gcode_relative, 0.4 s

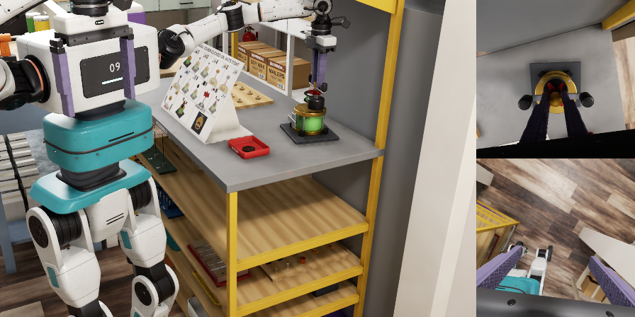R 385 -214 391, 0 0 -100, 0 -100 0, 128. L 264 730 190, 0 1 -100, 89 -46 0, 24. Base. Camera 1231 -768 727, -60 68 -43, 75 67 1

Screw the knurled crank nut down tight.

T2 G91 G1 X-0.7 Y0.7 Z-0.1 A0.0 B-0.1 C-7.4 S39.0
